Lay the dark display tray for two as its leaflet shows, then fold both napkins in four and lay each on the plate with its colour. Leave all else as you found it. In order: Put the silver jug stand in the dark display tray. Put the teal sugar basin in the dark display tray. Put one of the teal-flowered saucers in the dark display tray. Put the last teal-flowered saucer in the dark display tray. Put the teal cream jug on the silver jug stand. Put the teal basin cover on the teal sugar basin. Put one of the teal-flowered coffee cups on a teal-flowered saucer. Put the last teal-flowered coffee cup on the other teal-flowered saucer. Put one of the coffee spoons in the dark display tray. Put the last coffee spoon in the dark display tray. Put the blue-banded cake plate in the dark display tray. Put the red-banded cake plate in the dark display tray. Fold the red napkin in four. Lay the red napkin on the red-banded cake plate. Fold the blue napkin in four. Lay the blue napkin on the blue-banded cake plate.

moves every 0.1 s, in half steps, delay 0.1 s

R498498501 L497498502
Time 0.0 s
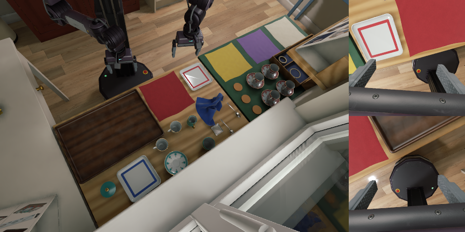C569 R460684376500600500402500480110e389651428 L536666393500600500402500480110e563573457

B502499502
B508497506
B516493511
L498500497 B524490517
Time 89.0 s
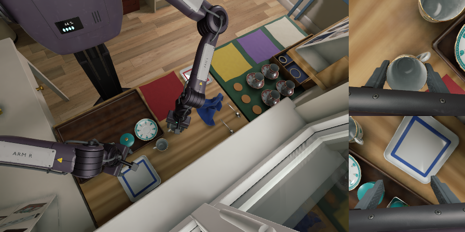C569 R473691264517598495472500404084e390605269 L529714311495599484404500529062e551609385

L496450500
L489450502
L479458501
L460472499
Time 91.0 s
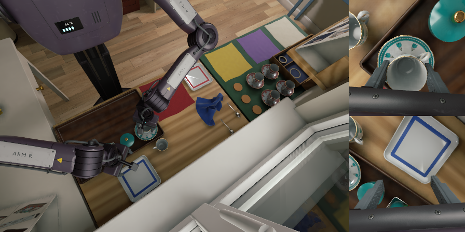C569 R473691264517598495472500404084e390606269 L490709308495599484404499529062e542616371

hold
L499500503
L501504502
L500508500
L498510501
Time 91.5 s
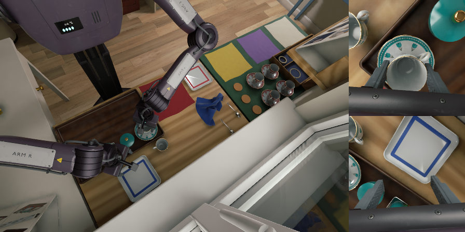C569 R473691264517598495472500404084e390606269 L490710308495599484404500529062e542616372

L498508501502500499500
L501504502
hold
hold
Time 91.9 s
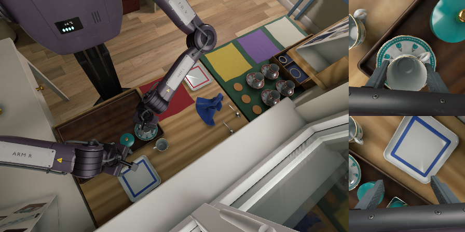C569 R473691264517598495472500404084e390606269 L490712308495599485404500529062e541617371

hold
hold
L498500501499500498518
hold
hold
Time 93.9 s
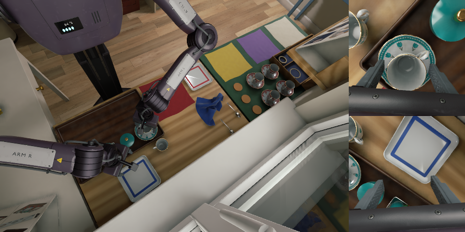C569 R473691263517598495472500404084e390606269 L491709308496599484404500529080e542616371

L507450512
L512456512500500500497
L529466513500494500500
L546474518498490501500
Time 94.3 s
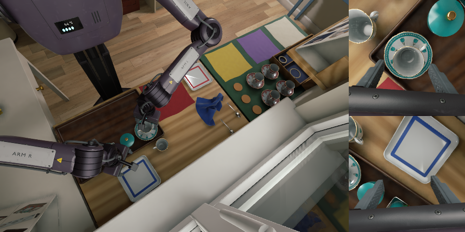C569 R473691264517598495472500404084e390606269 L493699310496599484404501528080e546612374

L569480521498484501493
L588488526498482501490e532468560
L597490525498480501500
L598490526498480501495
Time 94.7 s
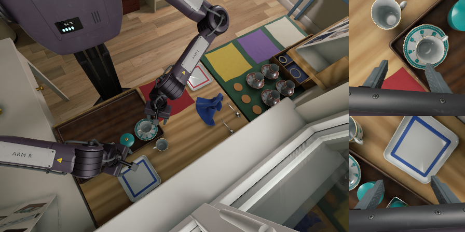C569 R473691264517598495472500404084e389606269 L507695314497598482402500518067e552607385

L597490527498480501500
L598492526497480499495
L597492525497480499500
L596492523497480499495
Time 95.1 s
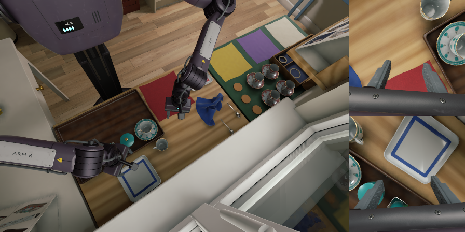C569 R473691264517598495472500404084e390606269 L529693320499598481400500502057e556601399

R507500507 L598498518497478499500
R518500515 L599504512496476500494e503484520
R535502526 L600508507497474499500
R549504533 L602512501496472498495
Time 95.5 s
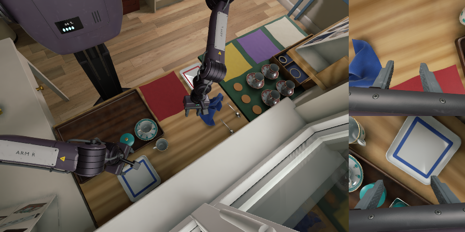C569 R475692265517598495472500404084e392606269 L551693324502598479401499486046e557596408

R557506540500498500500e565506510 L599516498496472498500
R561504542e569504514 L599516500496472498495
R564504543e570506518 L599514500496472498500
R562504544500498500500 L599514500496472498495
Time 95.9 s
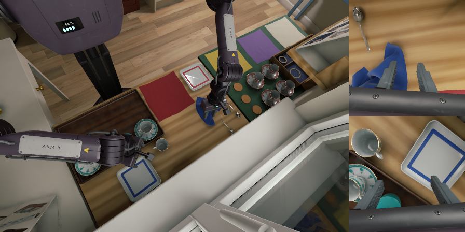C569 R488693273517599496473500404084e404608271 L574697324508597477406499465036e557597407

R559504543 L593512499496474498500
R559504543 L586514499496476498500
R555508539499498498500 L567522499499484498500
R546512533 L544530499499490498497
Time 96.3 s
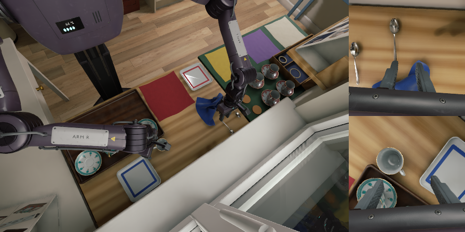C569 R502694282516599496474500404084e419609277 L595700323513596477415499447031e556600400

R531514523 L524526497
R518512515 L511520498
R507506507 L503508498
hold
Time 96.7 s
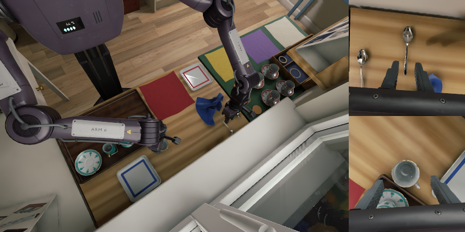C569 R511697288517598496474500403084e427611282 L603707323514596477417499444028e555604394

hold
hold
hold
R496498500
L494498501
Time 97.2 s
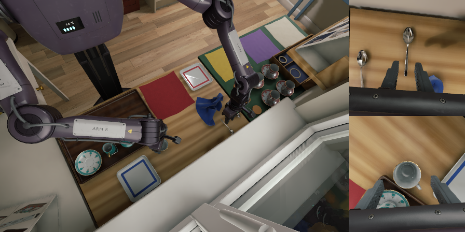C569 R511698288517598496474500403084e427611282 L603707323515596477417499444028e554604393

hold
L496496500
hold
hold
R498508501
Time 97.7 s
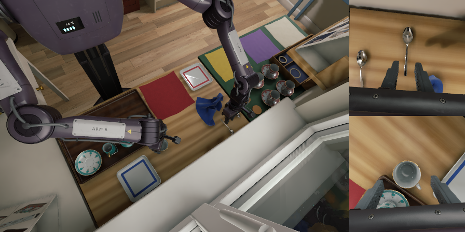C569 R511698288517598496474500403084e427611282 L603707323515596477417499444028e554604393

R500522500
R502536499
R503544498498500501497
R503546498
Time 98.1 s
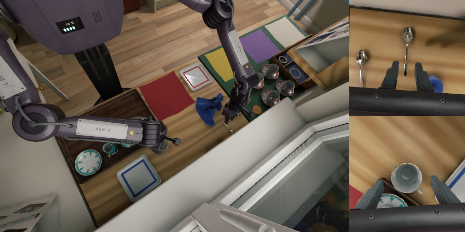C569 R511704288517598495474500403084e428612284 L603707323515596477417499444028e554604393

R504544500500500500500
R502536499
R502526499
R498512501
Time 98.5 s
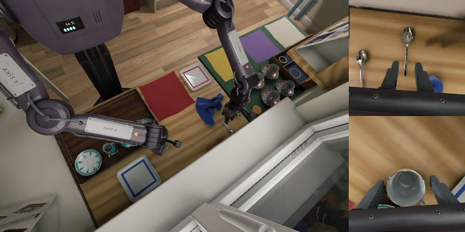C569 R513713287516599495474500403081e432616289 L603707323515596477417499444028e554604393

R497502502
R497498499
hold
R496498500500500500466
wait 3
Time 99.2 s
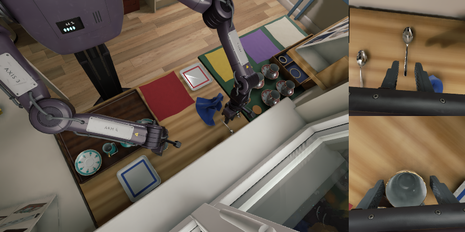C569 R513714287516599495474500403081e432616290 L603707323515596477417499444028e554604393

hold
hold
hold
hold
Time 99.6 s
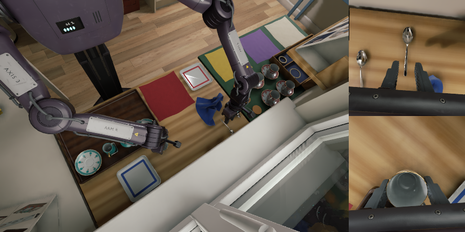C569 R513714287516599495474500403061e432616290 L603707323515596477417499444028e554604393

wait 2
R498486501
R496474500e501484490
R494458499
R493446500
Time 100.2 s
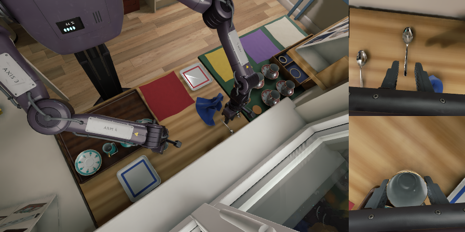C569 R513712287516599495474500403061e432615289 L603707323515596477417499444028e554604393

R490440499
R486444497
R479454489
R469464484500498500500
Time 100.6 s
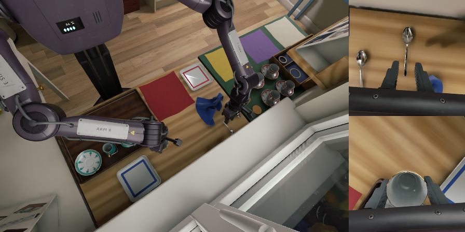C569 R512700286516599495474499403061e428611283 L603707323515596477417499444028e554604393

R447476471
R425488462500498500500
R413496455502498499500
R409498451502496499500e419490468
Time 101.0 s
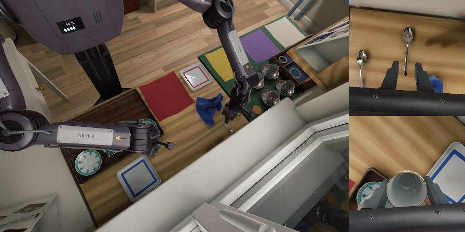C569 R501695280516599495476499403061e417609276 L603707323515596477417499444028e554604393

R406498450e419484472
R409498451500496500500
R407498452
R409498451500498500500 L497498502
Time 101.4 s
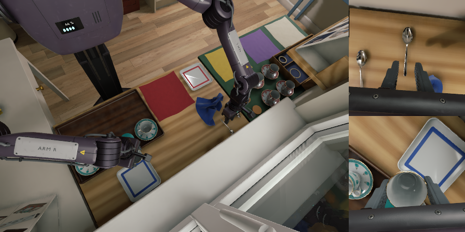C569 R481695269517598496478500402061e397607270 L603707323515596477417499444028e554604393

R409500451500498500500
R407500452500496500500
R407500463
R412500479500498500500
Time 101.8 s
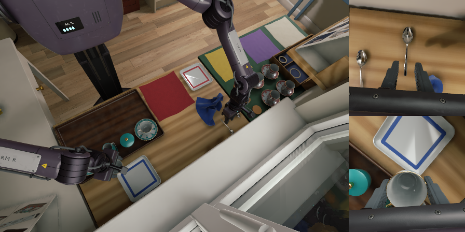C569 R461695258517598496480500402061e379604269 L603707323515596477417499444028e554604393

R417500499500496500500e439482512
R422502518500496500500e440478513
R423504531500496500500
R425506539500496500500
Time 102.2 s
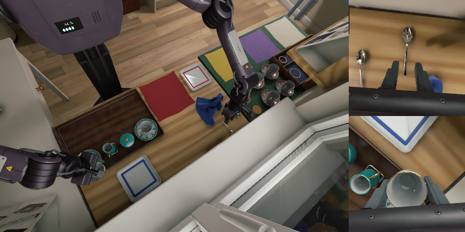C569 R443695257517598497483500402061e363599272 L603707323515596477417499444028e554604393

R432510539500496500500
R444514532500496500500
R464522522
R481532512
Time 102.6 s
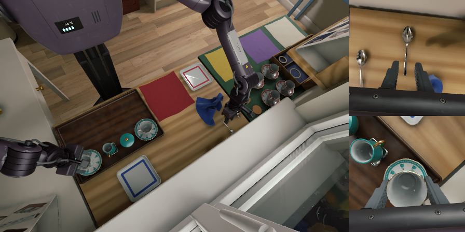C569 R429697265517598497486500401061e350596278 L602707323515596477417499444028e554604393

R493540504
R497542502
R497534502
R497526502
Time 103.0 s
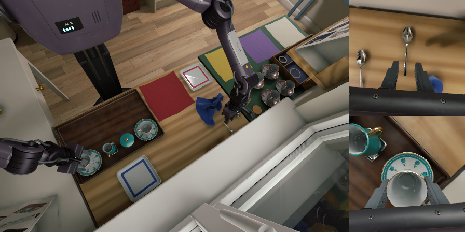C569 R427706266517599498486500401061e351599278 L603707323515596477417499444028e554604393

R498512501
R498504501
hold
hold
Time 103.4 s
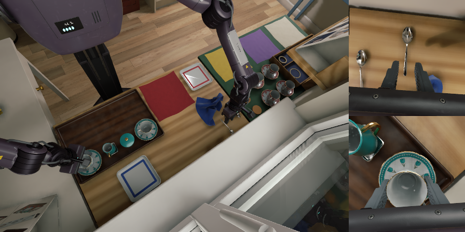C569 R426710266517598497486500401061e352601279 L603707323515596477417499444028e554604393

hold
hold
R499502503500498500500
R499506503
R499508503
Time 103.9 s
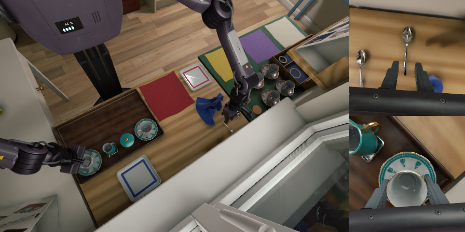C569 R427710266517599498487500401061e352601278 L603707323515596477417499444028e554604393

R498506501498500501500
R498504501
hold
hold
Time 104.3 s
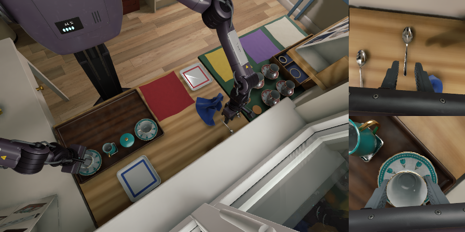C569 R427712266516599497487499401061e353602278 L603707323515596477417499444028e554604393

hold
R498498501500500500518
hold
hold
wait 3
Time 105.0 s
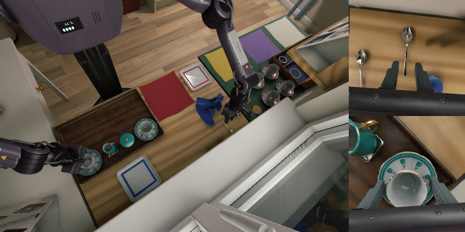C569 R427712266516599497487499401079e353602278 L603707323515596477417499444028e554604393

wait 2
R497490502
R495476503
R494462501
R491452501
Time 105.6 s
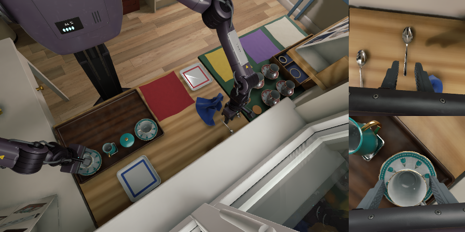C569 R426709266516599497487499401079e352601279 L603707323515596477417499444028e554604393

R493452500
R498458497503500501494
R508466490504508500500
R517476482507516500484
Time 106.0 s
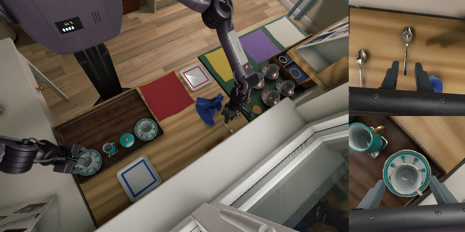C569 R426699266516599498487500401079e348597279 L602707323515596477417499444028e554604393

R532486471512522500500e540508478
R544494464514526501484e553510472
R547496462514528501500
R547498462514530501490
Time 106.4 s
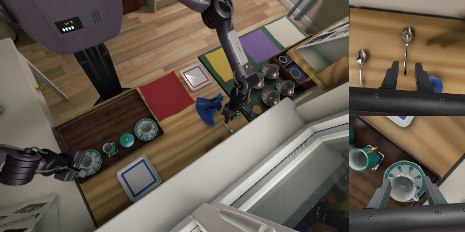C569 R432696260516599503471508405054e355597275 L603707323515596477417499444028e554604393

R547498462514530501500
R548496459512528500491
R548496459512528500500
R547498462513528499492
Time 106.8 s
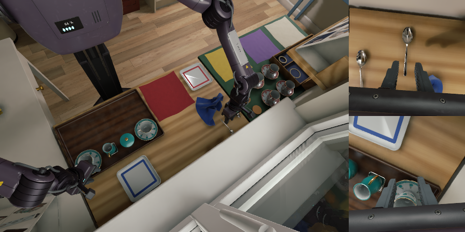C569 R443696251517598510451517415035e367601271 L603707323515596477417499444028e554604393

R546508465513526499500 L500506500
R548516463512526500494 L501514497
R549526465509526499500 L500522496
R548532468508524498494 L502524496500500500497
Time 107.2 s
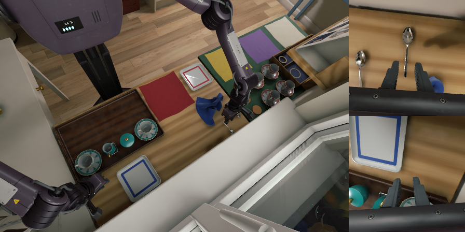C569 R454698242520597516434526429021e382604269 L603709322515596477417499444028e554605392

R544538473508522498500 L502526496
R540538478506520499500 L503524493499498498500
R528538488503514498500 L501524494
R516536499 L502524496
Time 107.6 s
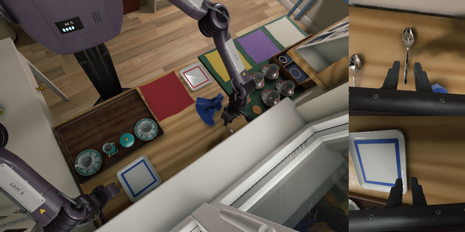C569 R465706236524595519424531443015e400608271 L604715321515596477418499443025e551608386

R506530506 L501522497502500499500
R504522507 L498516497
R499512506
L497498502
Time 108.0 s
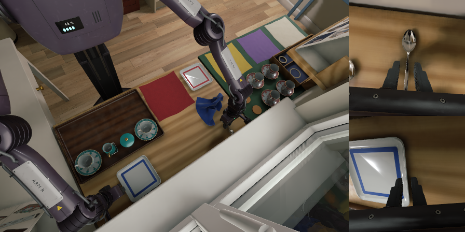C569 R468713235525595518423531445015e410611275 L605721319515596478418500443025e547612378

hold
hold
hold
hold
R495496508
